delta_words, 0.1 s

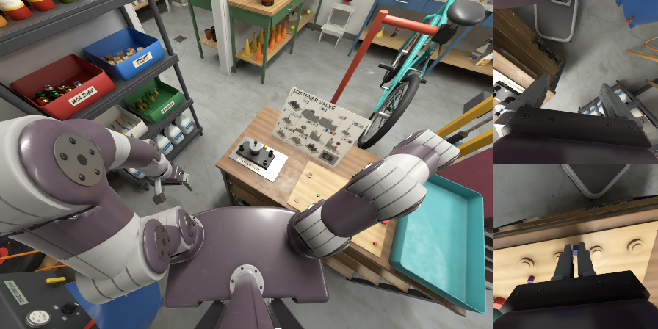R 347 813 169, 0 100 0, -84 0 54, 13. L -257 574 221, 0 100 0, -100 0 -3, 94. Base. Camera 855, 0 88 48, 100 0 0

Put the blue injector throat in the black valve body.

R left 4 up 24 away 8 tipaway 0 close 3 L right 0 B500500500
